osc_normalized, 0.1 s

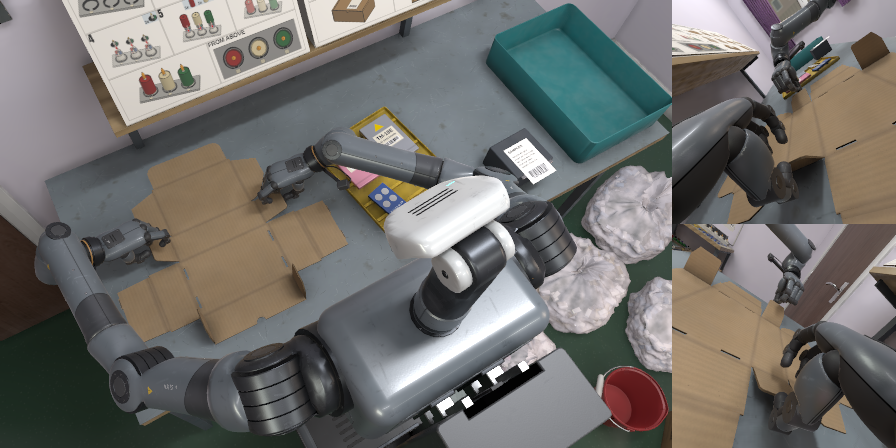R 552 12 39, 4 38 -92, 22 90 38, 19, tips 15 20 108, 26 67 109, 6 44 75, -13 40 67. L 562 311 56, 3 -41 -91, -15 90 -41, 13, tips 17 -26 104, 26 -67 109, 6 -44 75, -13 -40 66. Base. Camera -57 227 1189, 37 -24 -90, -50 -87 3

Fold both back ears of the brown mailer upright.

[-0.003, 0.052, 0.043, 0.016, -0.018, 0.013, 0.85, 0.007, 0.010, -0.006, 0.000, 0.000, 0.000, 0.000, 0.000, 0.000, 0.000, 0.000, 0.000, -0.002, -0.068, 0.022, 0.000, 0.000, 0.000, 0.83, 0.000, 0.000, 0.000, 0.000, 0.000, 0.000, 0.000, 0.000, 0.000, 0.000, 0.000, 0.000, 0.000, 0.000, 0.000]
